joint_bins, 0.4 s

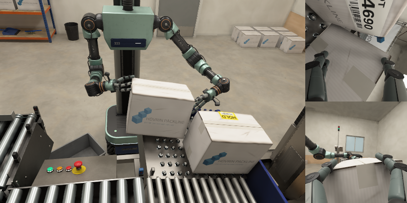R joints 2 -3 104 102 -78 6, 461 -3 972, 15 94 30, 98 -19 11, 104, tips 0 -55 145, 12 54 146, -12 78 141. L joints 17 44 69 -67 80 -66, 567 355 864, 41 -86 -30, 41 -12 90, 126, tips 0 71 147, 12 -74 147, -12 -74 147. Torso joints 614. Camera 1452 -63 1613, -77 15 -62, 14 99 7

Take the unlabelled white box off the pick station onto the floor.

128 128 128 128 128 128 180 128 128 128 128 128 128 128 113 129 128 128 128 128 128 128 255 128 131 127 128 128 128 128 128 128 128
